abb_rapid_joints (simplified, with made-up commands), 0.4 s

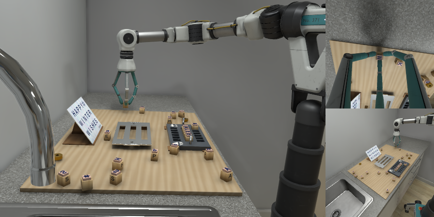R joints 60 75 -64 68 -96 84 38, 492 -595 55, 0 0 -100, -69 72 0, 22, tips 0 -19 199, 15 9 199, -13 7 198. Torso joints 460. Base. Camera 935 611 360, -45 -86 -25, -89 46 5
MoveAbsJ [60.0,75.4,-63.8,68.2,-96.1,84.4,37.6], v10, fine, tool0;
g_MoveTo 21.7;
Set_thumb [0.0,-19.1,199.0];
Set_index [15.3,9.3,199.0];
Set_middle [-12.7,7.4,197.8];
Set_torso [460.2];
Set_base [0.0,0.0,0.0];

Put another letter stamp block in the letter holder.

MoveAbsJ [61.4,76.7,-63.1,79.1,-96.6,87.6,20.4], v150, fine, tool0;
g_MoveTo 6.6;
Set_thumb [0.0,-12.2,197.3];
Set_index [8.8,0.8,196.0];
Set_middle [-9.6,5.2,196.7];
Set_base [0.1,-0.2,0.0];
